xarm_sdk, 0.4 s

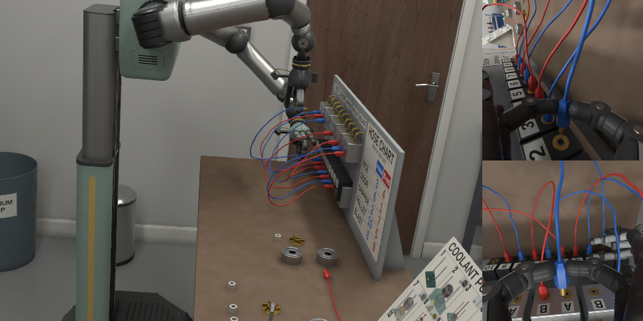R 536 -13 282, 3 5 -100, -3 100 5, 7, tips 0 -15 128, 23 78 145, 0 10 129, -23 77 145. L 600 106 82, 9 -87 -48, 0 48 -87, 8, tips 0 15 127, 23 -87 141, 0 -10 130, -23 -78 145. Base. Camera 235 -2006 818, 6 94 -34, 100 -3 9
right.set_servo_cartesian([535.6, -13.3, 282.2, 177.2, 2.0, -178.5])
right.set_gripper_position(47)
right.move_thumb(0.0, -15.1, 127.6)
right.move_index(23.0, 77.5, 145.4)
right.move_middle(0.0, 9.6, 129.0)
right.move_ring(-23.0, 77.4, 145.2)
left.set_servo_cartesian([599.7, 106.4, 82.3, -118.9, 2.3, -175.7])
left.set_gripper_position(52)
left.move_thumb(0.0, 15.0, 126.9)
left.move_index(23.0, -86.8, 141.5)
left.move_middle(0.0, -10.4, 130.3)
left.move_ring(-23.0, -77.9, 145.2)
base.move(0.0, 0.0, 0.0)

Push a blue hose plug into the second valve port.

right.set_gripper_position(0)
right.move_thumb(0.0, -1.0, 118.5)
right.move_index(23.0, 77.5, 145.5)
right.move_middle(0.0, -13.5, 111.9)
right.move_ring(-23.0, 77.3, 145.2)
left.set_servo_cartesian([615.6, 107.9, 83.0, -118.7, 1.5, -175.1])
left.set_gripper_position(0)
left.move_thumb(0.0, -0.1, 115.9)
left.move_index(23.0, -88.9, 140.6)
left.move_middle(0.0, 13.6, 114.9)
left.move_ring(-23.0, -77.8, 145.3)
base.move(0.0, 0.1, 0.0)
